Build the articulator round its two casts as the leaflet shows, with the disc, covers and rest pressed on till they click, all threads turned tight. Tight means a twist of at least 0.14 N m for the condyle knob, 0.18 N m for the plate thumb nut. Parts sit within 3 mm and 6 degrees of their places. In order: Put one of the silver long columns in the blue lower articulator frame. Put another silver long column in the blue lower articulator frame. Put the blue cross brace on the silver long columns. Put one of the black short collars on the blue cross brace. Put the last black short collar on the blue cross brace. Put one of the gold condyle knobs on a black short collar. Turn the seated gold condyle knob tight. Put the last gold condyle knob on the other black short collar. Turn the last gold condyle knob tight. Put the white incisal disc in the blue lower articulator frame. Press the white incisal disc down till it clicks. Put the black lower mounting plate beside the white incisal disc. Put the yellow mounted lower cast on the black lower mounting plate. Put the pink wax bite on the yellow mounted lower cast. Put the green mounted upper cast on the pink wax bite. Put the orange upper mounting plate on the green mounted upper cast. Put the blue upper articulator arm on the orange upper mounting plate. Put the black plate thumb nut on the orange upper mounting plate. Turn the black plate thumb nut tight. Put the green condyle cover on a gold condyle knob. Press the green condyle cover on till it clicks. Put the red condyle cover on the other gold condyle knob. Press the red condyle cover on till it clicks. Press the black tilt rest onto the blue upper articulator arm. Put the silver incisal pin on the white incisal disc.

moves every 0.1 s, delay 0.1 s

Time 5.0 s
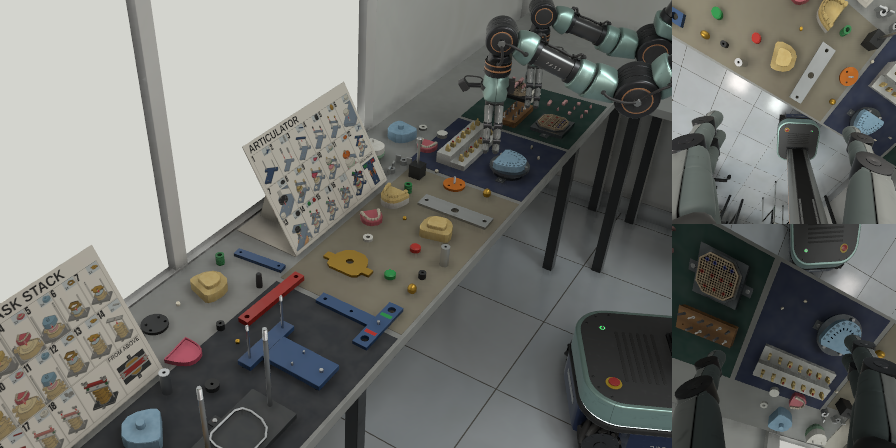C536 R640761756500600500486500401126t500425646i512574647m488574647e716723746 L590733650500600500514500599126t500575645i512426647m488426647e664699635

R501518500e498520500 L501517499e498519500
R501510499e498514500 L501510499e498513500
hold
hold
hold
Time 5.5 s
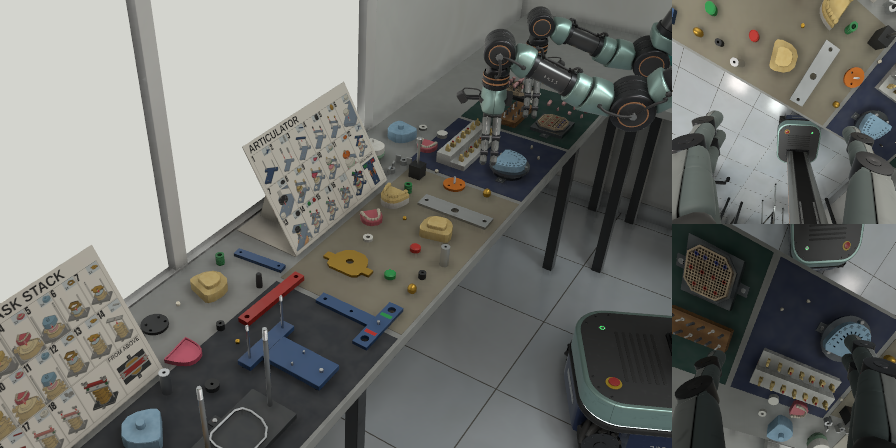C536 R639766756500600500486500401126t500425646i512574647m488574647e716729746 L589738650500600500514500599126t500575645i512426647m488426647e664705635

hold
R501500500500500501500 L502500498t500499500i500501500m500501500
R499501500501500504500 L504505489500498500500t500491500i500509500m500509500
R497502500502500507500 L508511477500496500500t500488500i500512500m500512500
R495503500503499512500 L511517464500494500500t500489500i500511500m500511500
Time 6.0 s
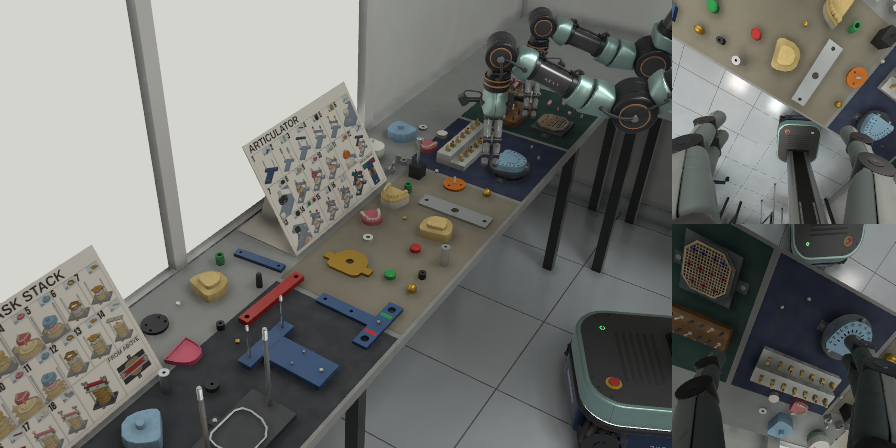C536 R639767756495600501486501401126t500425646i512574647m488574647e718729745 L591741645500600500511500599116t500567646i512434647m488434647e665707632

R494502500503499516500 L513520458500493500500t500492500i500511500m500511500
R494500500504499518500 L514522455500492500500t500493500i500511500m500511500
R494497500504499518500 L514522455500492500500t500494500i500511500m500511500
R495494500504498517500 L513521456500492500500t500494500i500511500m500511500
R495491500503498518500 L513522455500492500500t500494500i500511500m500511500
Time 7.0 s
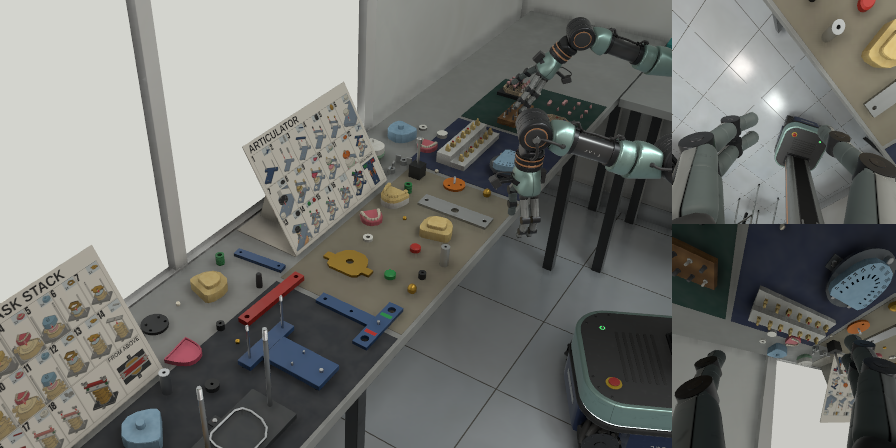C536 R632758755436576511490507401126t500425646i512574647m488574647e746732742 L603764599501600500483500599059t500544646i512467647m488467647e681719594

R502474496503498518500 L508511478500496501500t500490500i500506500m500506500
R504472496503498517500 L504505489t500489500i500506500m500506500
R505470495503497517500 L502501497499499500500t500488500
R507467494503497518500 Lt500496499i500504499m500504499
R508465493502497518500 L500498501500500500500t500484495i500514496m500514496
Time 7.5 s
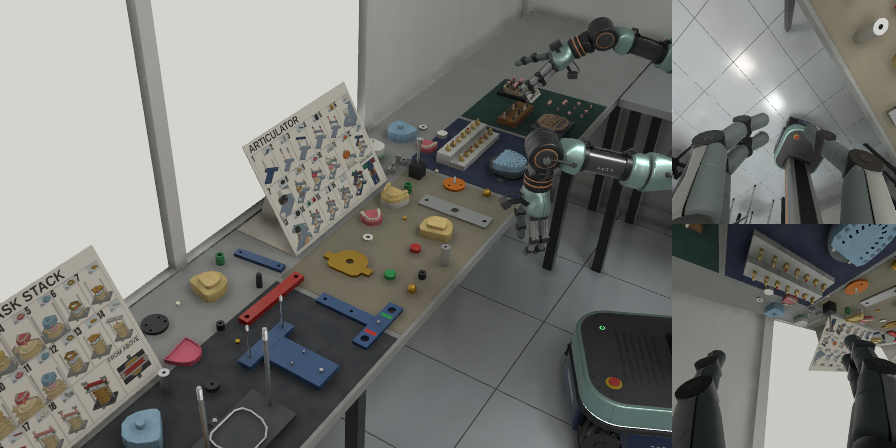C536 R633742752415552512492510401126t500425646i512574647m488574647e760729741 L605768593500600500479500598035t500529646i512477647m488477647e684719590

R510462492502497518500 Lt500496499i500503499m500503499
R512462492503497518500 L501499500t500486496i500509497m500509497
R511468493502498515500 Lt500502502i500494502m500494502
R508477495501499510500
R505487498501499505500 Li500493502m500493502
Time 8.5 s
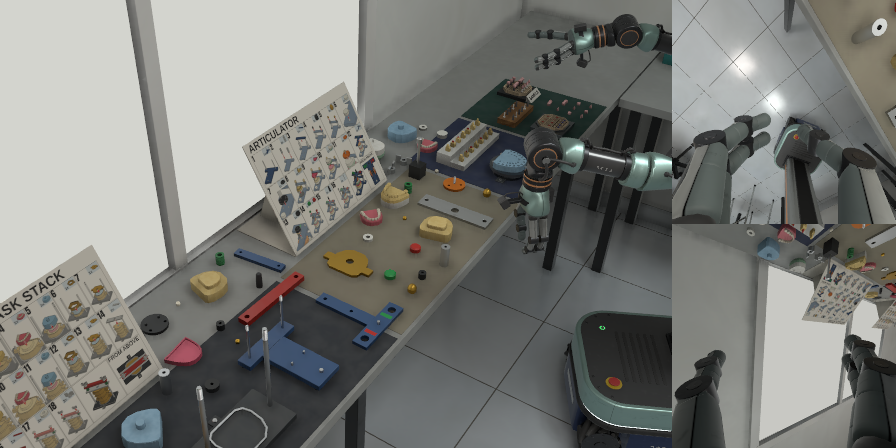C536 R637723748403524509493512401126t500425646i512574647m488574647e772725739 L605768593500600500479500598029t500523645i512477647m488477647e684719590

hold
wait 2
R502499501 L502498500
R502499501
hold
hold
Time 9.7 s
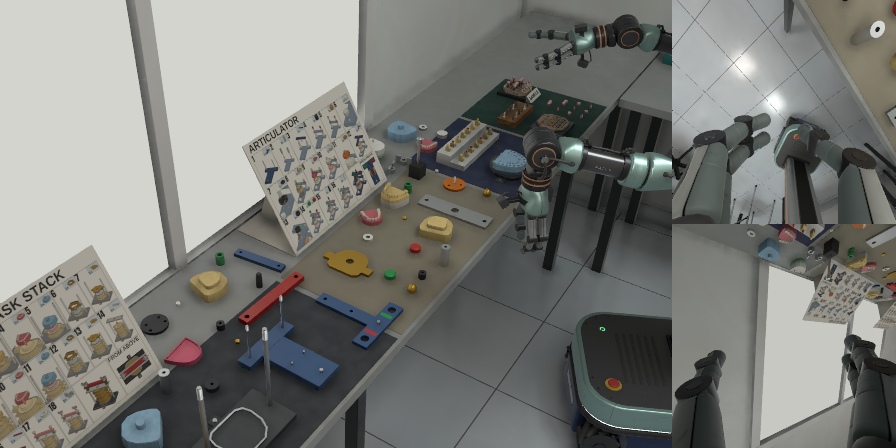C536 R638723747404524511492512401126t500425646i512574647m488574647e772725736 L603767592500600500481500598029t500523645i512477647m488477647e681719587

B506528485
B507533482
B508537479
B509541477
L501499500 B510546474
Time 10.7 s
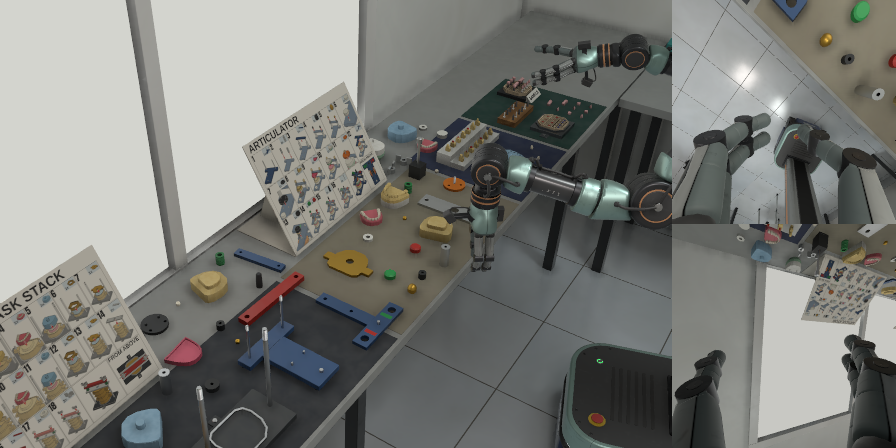C536 R633723721407525528474512404126t500425646i512574647m488574647e763725686 L570767575500600500499500600029t500523645i512477647m488477647e646719556

B516566463
B516568462
B517569461
B517570460
B518572460
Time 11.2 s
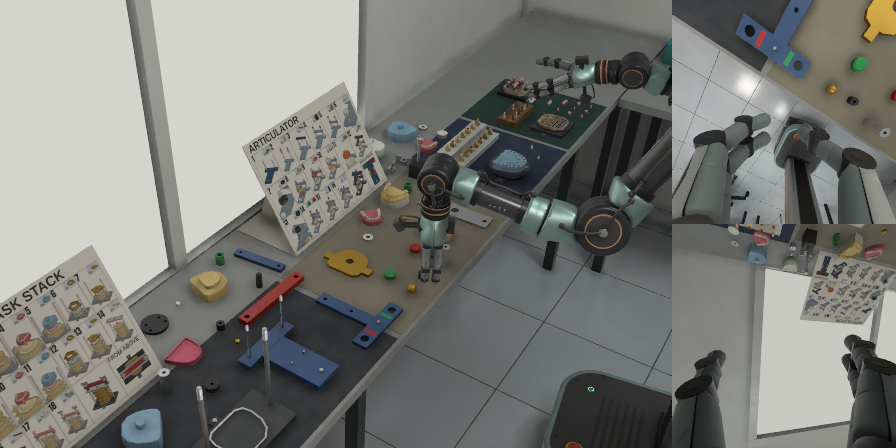C536 R626723702412525542460512409126t500425646i512574647m488574647e750725649 L543767567500600500513500599029t500523645i512477647m488477647e616719537

B518575458
B517572459
B518573458
B518573459
B517571461
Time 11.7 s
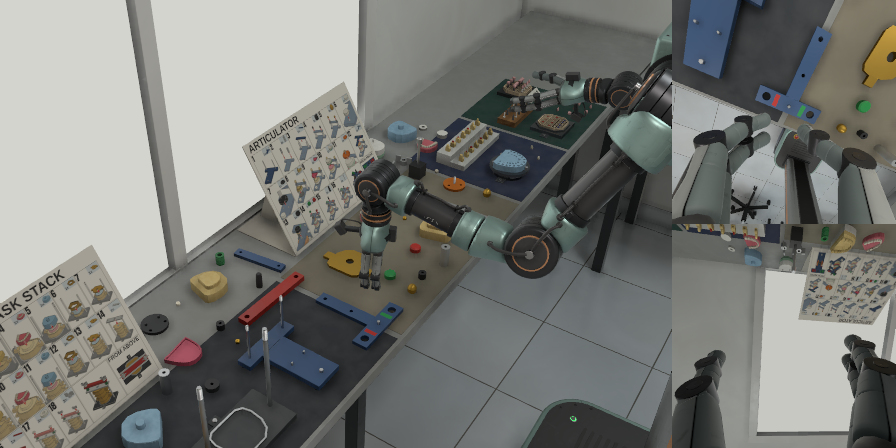C536 R616723683420524555447512416126t500425646i512574647m488574647e730725612 L513767562500600500529500596029t500523645i512477647m488477647e580719522

B516569461
B517568461
B516565463
B515563464
B514560466
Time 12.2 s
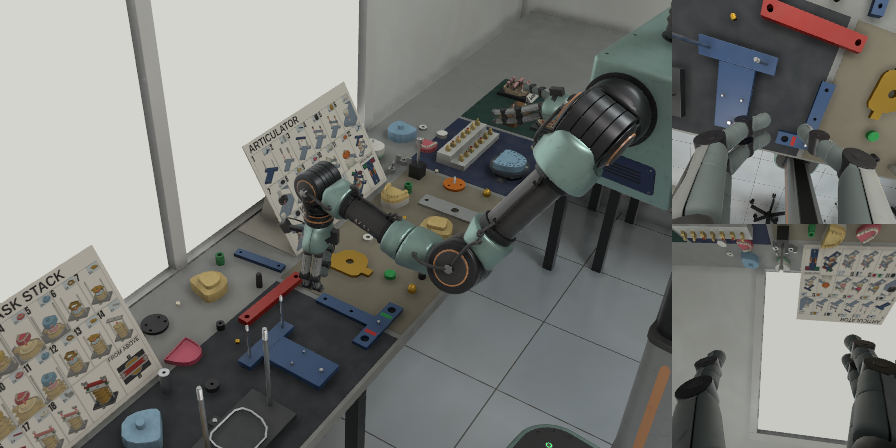C536 R604723668428525565435512425126t500425646i512574647m488574647e707725581 L485767563500600500542500591029t500523645i512477647m488477647e547719513

B513557468
B512553471
B511548473
B510543475
B509540477
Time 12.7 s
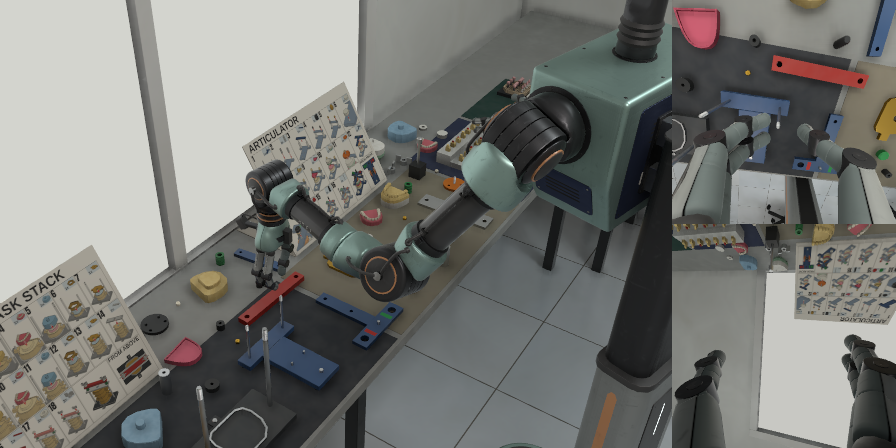C536 R594723657436525573428512432126t500425646i512574647m488574647e687724560 L464767565500600500551500586029t500523645i512477647m488477647e520719510

B508535481
B506529484
B505524487
B504519489
B503514492
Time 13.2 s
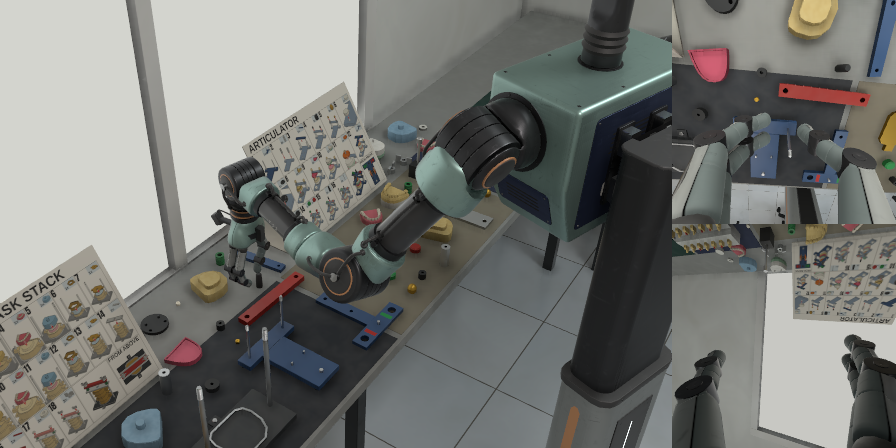C536 R588723652440525576424512436126t500425646i512574647m488574647e675724549 L453767568500600500556500583029t500523645i512477647m488477647e505719509

B501507496
hold
hold
hold
hold
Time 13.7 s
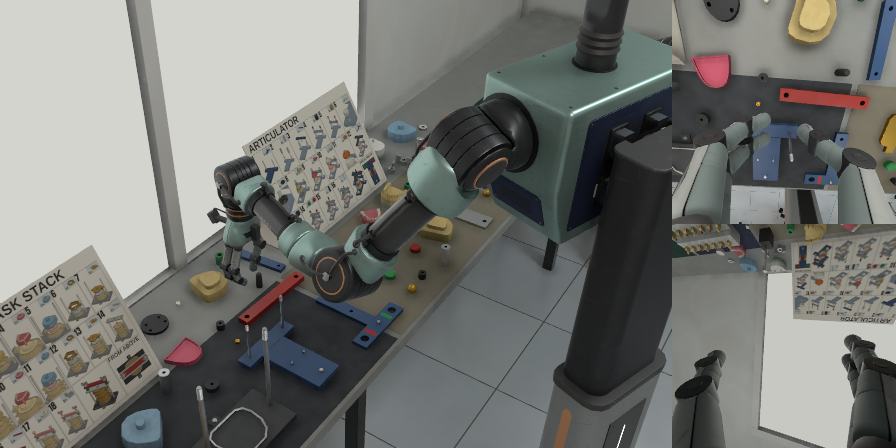C536 R588723651441524577423512437126t500425646i512574647m488574647e674724548 L452767568500600500557500582029t500523645i512477647m488477647e504719509

hold
L493503490500499500500
L485506479500497500500
L479509470500496500500
L474511464500495500500
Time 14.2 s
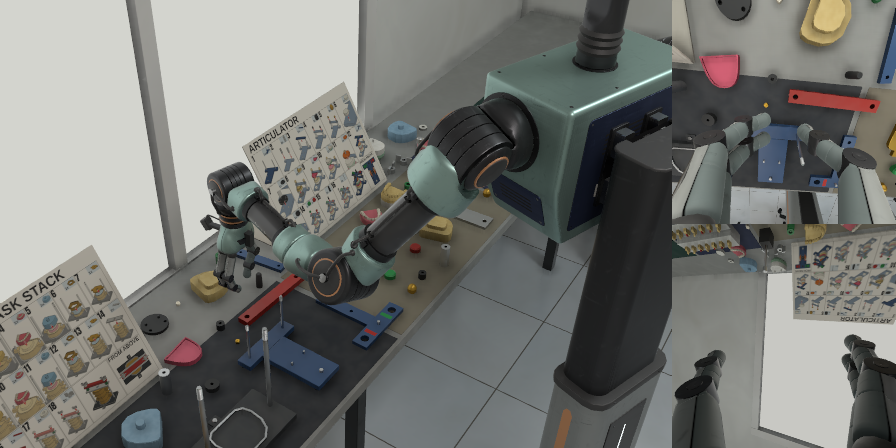C536 R587723651441525577423512437126t500425646i512574647m488574647e674724548 L446770561500600500554500584029t500523645i512477647m488477647e500717503

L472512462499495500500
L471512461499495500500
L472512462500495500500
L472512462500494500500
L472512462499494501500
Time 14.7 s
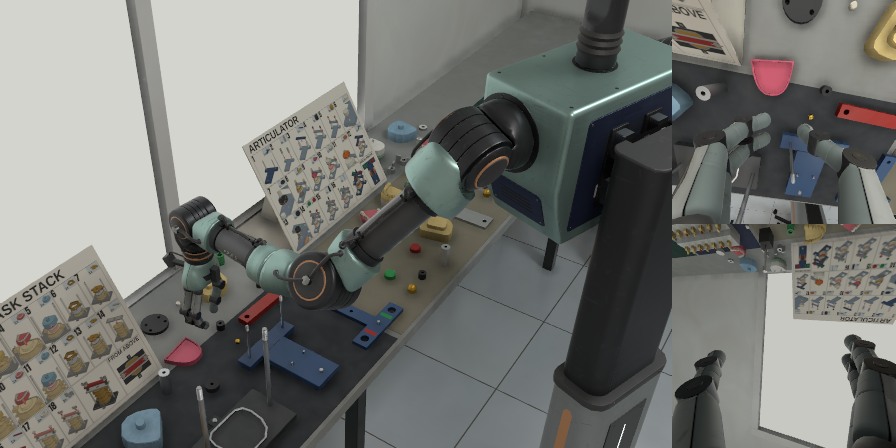C536 R587723651441525577423512437126t500425646i512574647m488574647e674725548 L430777541501600499545500589029t500523645i512477647m488477647e493711494

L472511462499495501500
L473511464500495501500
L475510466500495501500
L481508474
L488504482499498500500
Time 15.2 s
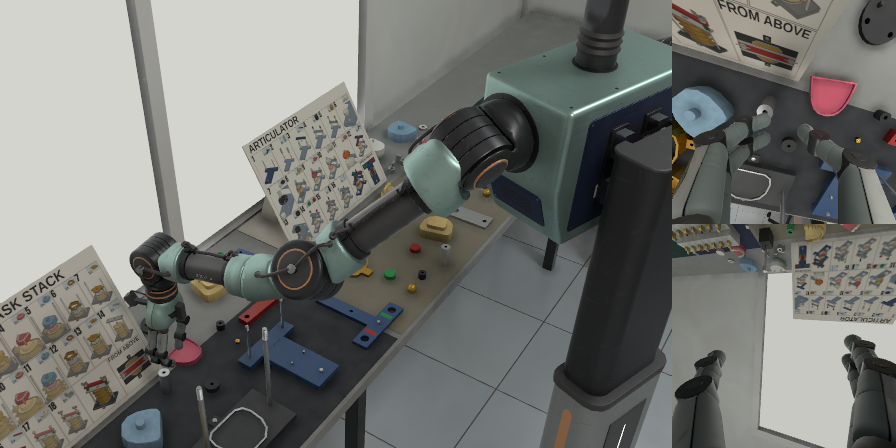C536 R587723651441525577423512437126t500425646i512574647m488574647e674725548 L416783523501600499537501593029t500523645i512477647m488477647e486704494

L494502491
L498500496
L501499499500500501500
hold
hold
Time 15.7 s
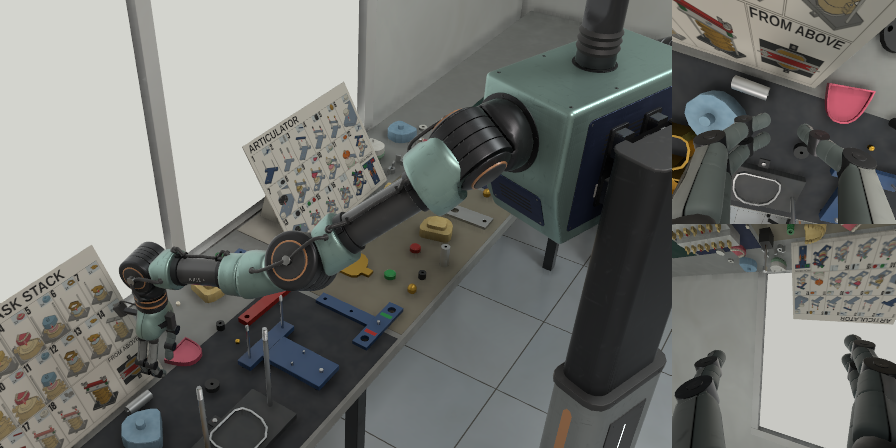C536 R587723651441525577423512437126t500425646i512574647m488574647e674725548 L414784520501600498536502593029t500523645i512477647m488477647e485703495

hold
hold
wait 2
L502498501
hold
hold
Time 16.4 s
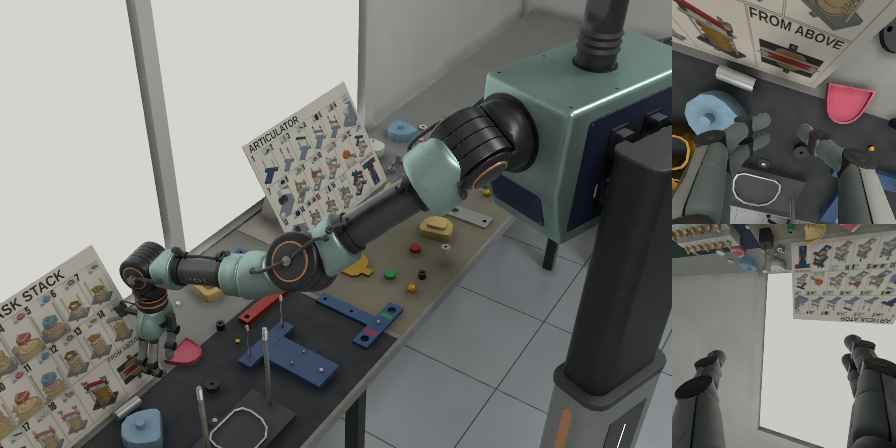C536 R587723651441525577423512437126t500425646i512574647m488574647e674725548 L414784520500600498536502593029t500523645i512477647m488477647e485703495

hold
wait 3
L507500492501499502500t500509500i500492500m500492500
L513502483502498504500t500517500i500483500m500483500
L518504476502498506500t500516500i500484500m500484500
L519503476503499507500
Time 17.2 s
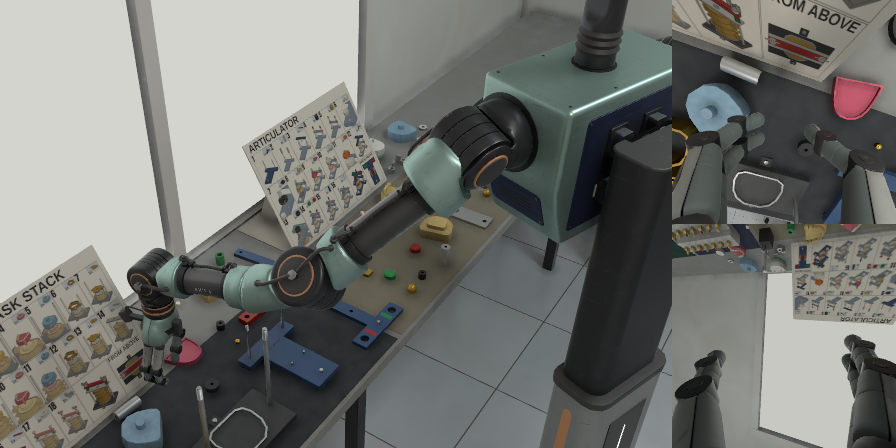C536 R587723651441525577423512437126t500425646i512574647m488574647e674724548 L418786515495600499534502594055t500537646i512465647m488465647e490705481

L517503480503499505500
L512502486502499503500
L507501493
hold
hold
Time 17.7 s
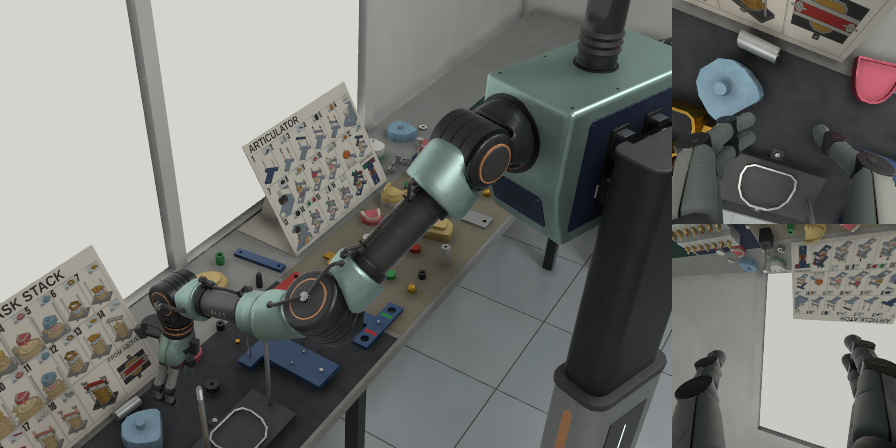C536 R587723651441525577423512437126t500425646i512574647m488574647e674725548 L423787508490599502533501594063t500541645i512460647m488460647e493703468

hold
hold
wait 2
L501499499
hold
hold
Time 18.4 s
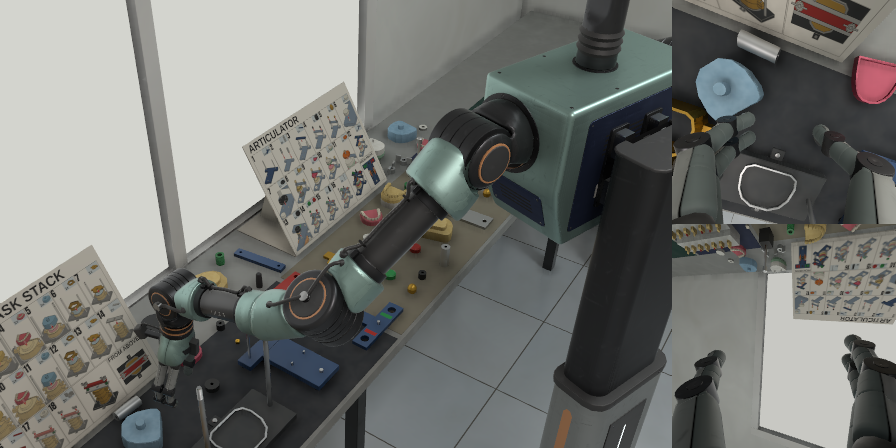C536 R587723651441525577423512437126t500425646i512574647m488574647e674725548 L423787508490599502533501594063t500541645i512460647m488460647e493703468

hold
B497502496
B490509486
B480518470
B470529455
B463536444
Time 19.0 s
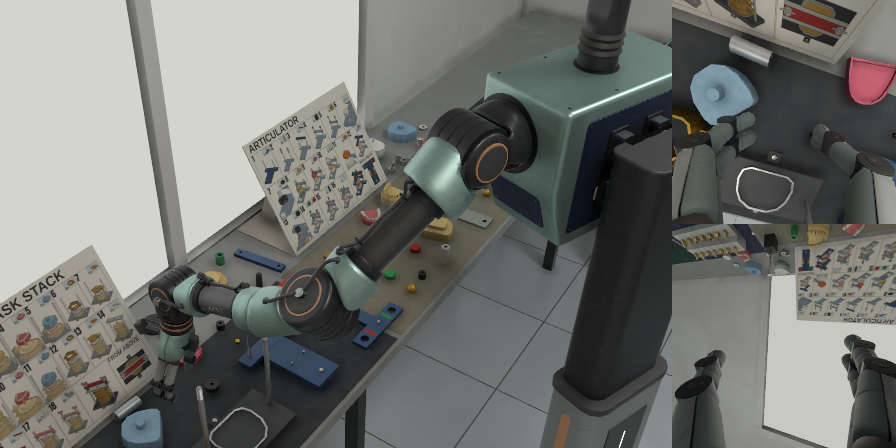C536 R595723646445525580420512441126t500425646i512574647m488574647e675724532 L422787513490599502539502592064t500541645i512460647m488460647e488703467

B458542437
B456544433
B457542435
B460539438
B467533447
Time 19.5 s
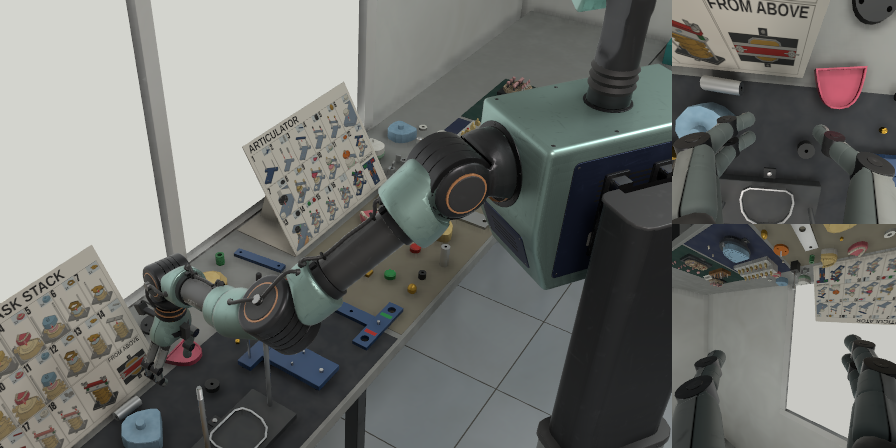C536 R617722612465524591408512462126t500425646i512574647m488574647e669725486 L418787523491599505559501581064t500541645i512460647m488460647e473703466

B474526459
B484515476
B494506490
hold
hold
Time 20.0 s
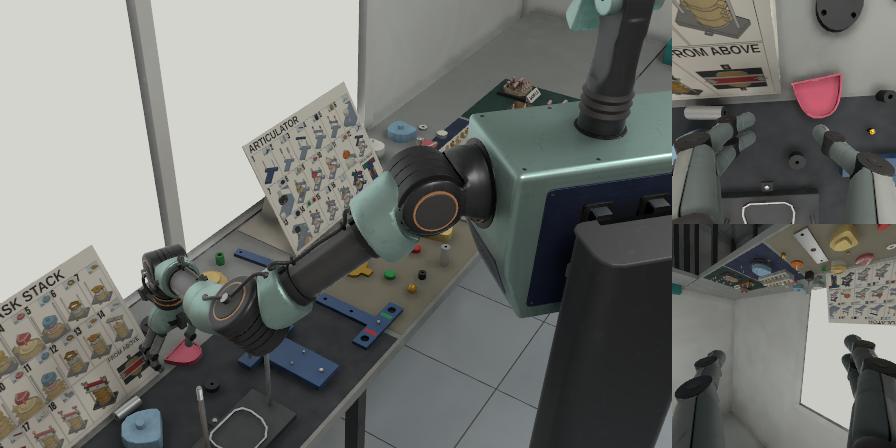C536 R624722597475524594405512472126t500425646i512574647m488574647e665724470 L417787530492599506567501574064t500541645i512460647m488460647e467703466

hold
hold
hold
hold
hold
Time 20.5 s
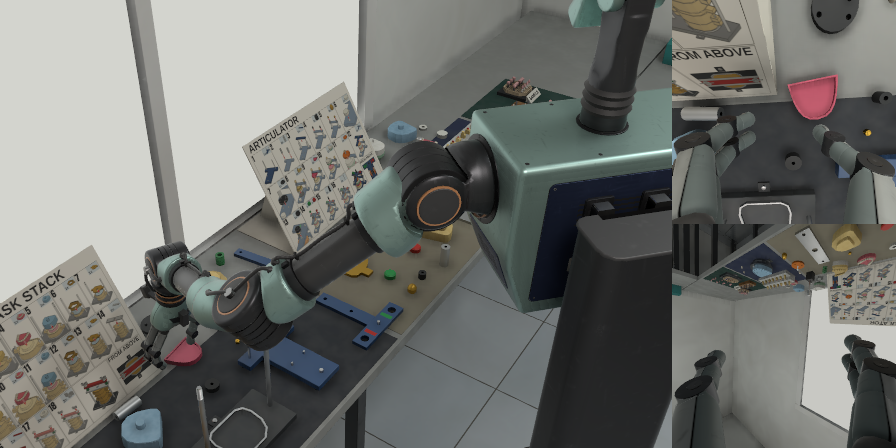C536 R624722598475524594405512472126t500425646i512574647m488574647e664725470 L417787531492599506567501574064t500541645i512460647m488460647e467703467

hold
hold
L493497491501500501500
L485496480502499502500
L477495470503499503500
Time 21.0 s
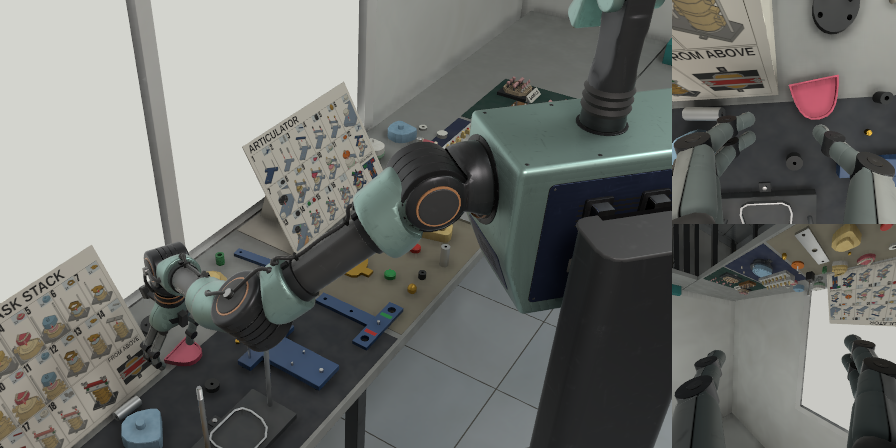C536 R625723599475525594405512472126t500425646i512574647m488574647e664725470 L415787528491599507567501574064t500541645i512460647m488460647e465700464

L473494466504499503500
L471494465504498504500
L473497467503498504500
L477502471503499503500
L482506478502499502500
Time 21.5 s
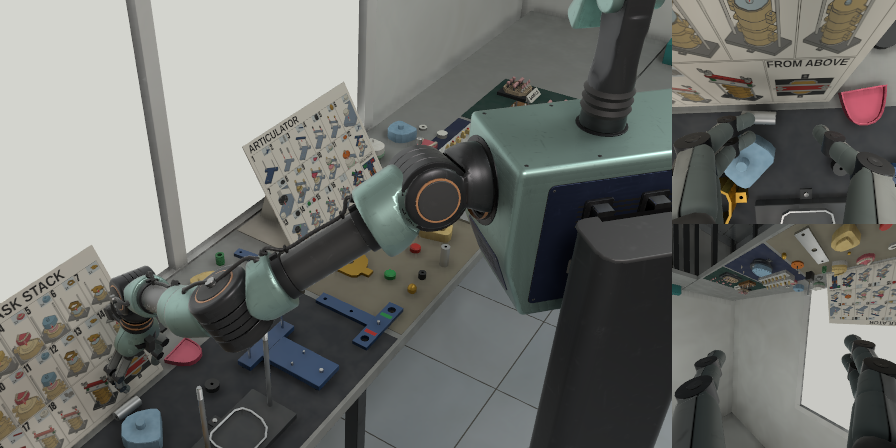C536 R625723598475524594405512472126t500425646i512574647m488574647e664725470 L400785512485598513565500576064t500541645i512460647m488460647e461691456

L490510487501499502500
L496511494
L500508498
L500503499
L501501499
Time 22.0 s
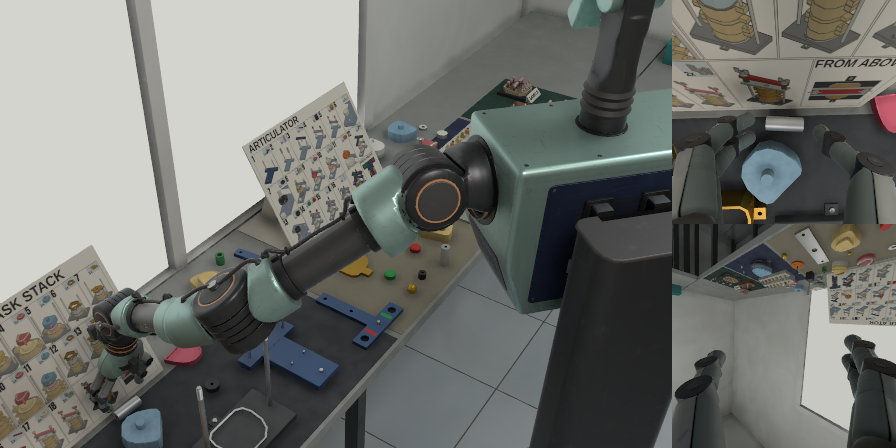C536 R625723598475525594405512472126t500425646i512574647m488574647e664725470 L396790507483597514564500577064t500541645i512460647m488460647e462694458

hold
hold
hold
hold
L502509499501500500500
L504520499
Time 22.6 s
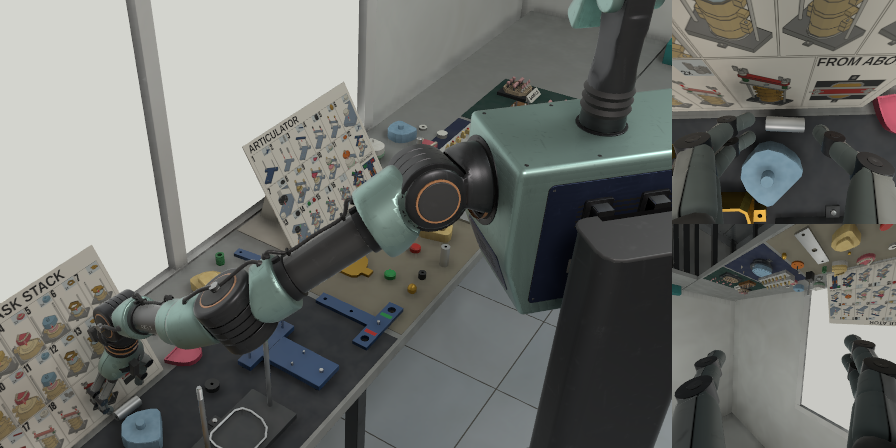C536 R625723598475524594405512472126t500425646i512574647m488574647e664725470 L396792507483597515564500577064t500541645i512460647m488460647e463696459

L504525500
L502520501
L502512500
hold
hold
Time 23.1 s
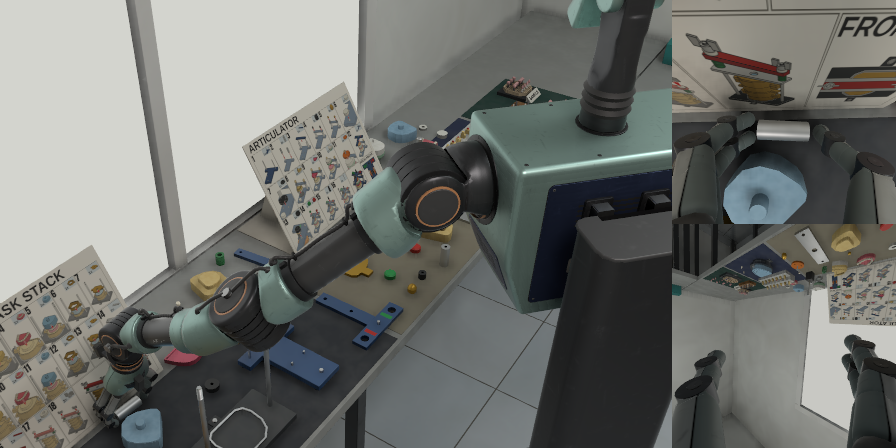C536 R625723599475525594405512472126t500425646i512574647m488574647e664725470 L397801507483597515564500576064t500541645i512460647m488460646e466702466

Lt500496500i500504500m500504500
Lt500495500i500505500m500505500
Lt500495500i500505500
Lt500495500i500505500m500505500
Lt500495500i500505500m500505500
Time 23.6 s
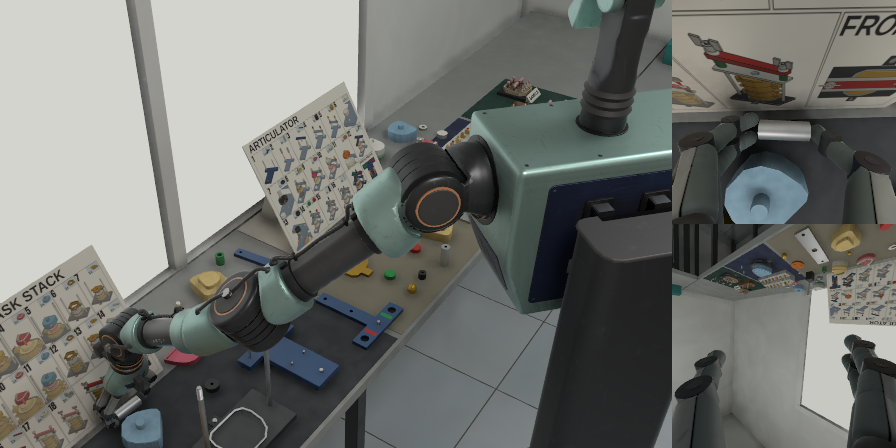C536 R625723598475524594405512472126t500425646i512574647m488574647e664725470 L396801507482597515564500576055t500536646i512465647m488462646e466702466

Lt500499500i500505500
Lt500498500i500502500m500501500
Lt500495499i500504499m500504500
Lt500491498i500506498m500506499
Lt500491498i500507498m500507499
Lt500491498i500509498m500507499
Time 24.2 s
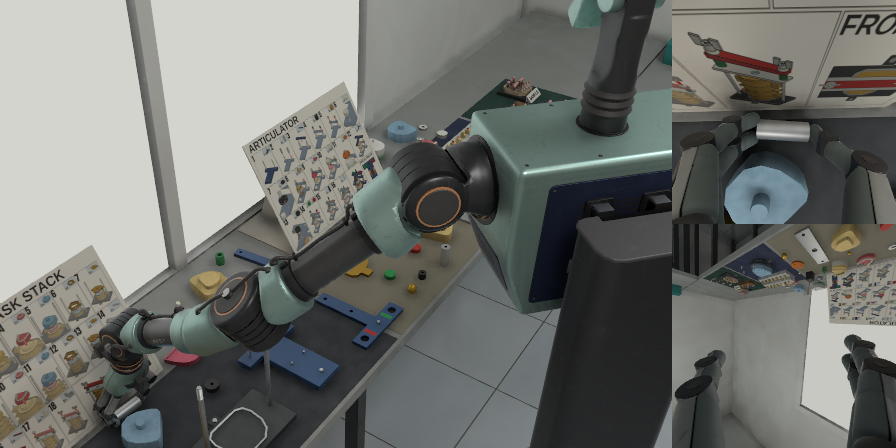C536 R625723598475524594405512472126t500425646i512574647m488574647e664725470 L397801507483597515564500576051t500533645i512466646m488464646e466702466

Li500510499
hold
hold
hold
hold
L504495504
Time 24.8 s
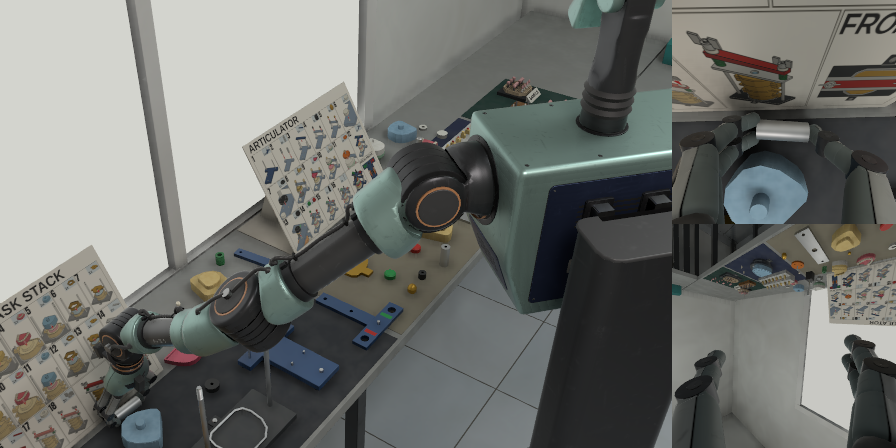C536 R625723598475524594405512472126t500425646i512574647m488574647e664725470 L397801507483597515564500577051t500533645i512466647m488465646e466702466

L508491509
L513491516
L518495521
L522498521
L524499518
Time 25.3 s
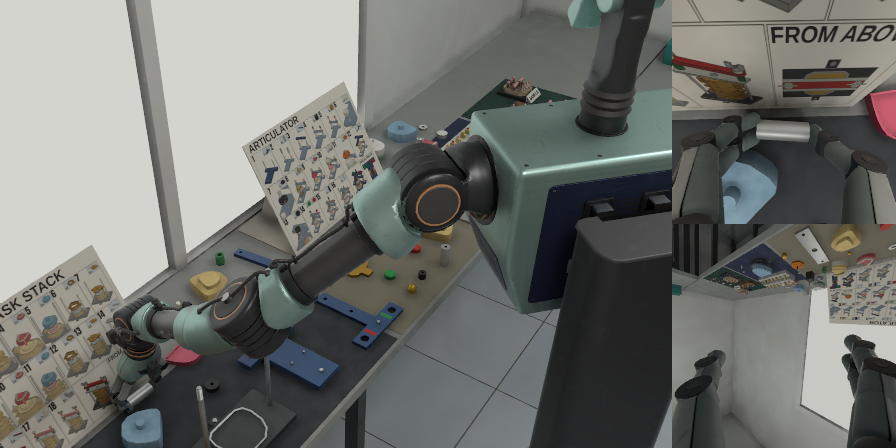C536 R625723598475525594405512472126t500425646i512574647m488574647e664725470 L404799515483597515564500577050t500533645i512466647m488465646e467702462

L525498514
L524499510
L518503506
L510507503t500494499i500507499m500503500
Lt500498500i500502500m500501500
